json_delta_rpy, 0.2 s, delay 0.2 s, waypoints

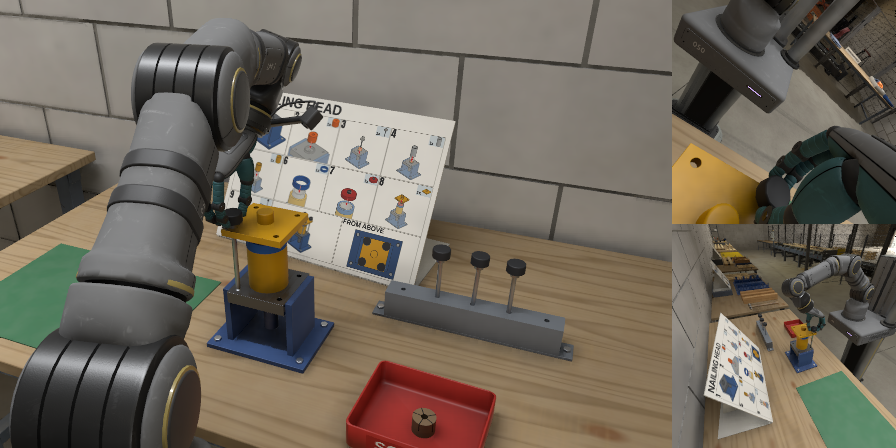R 459 148 222, 0 0 -100, -96 28 0, 23, tips 12 21 105, 20 57 106, 5 56 106. Base. Camera -177 -264 605, 82 33 -47, 38 -93 0

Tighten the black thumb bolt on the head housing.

{"arm": {"position": {"x": 0.3, "y": 0.1, "z": 0.4}, "rotation": {"roll": -0.2, "pitch": -0.1, "yaw": -39.4}, "grip": 0.08, "thumb": {"thumb_x": 1.7, "thumb_y": 16.2, "thumb_z": -5.0}, "index": {"index_x": -0.8, "index_y": -9.5, "index_z": -3.1}, "middle": {"middle_x": 0.1, "middle_y": -7.2, "middle_z": -3.5}}, "base": {"forward": -0.5, "left": -0.1, "turn_left": 0.0}}
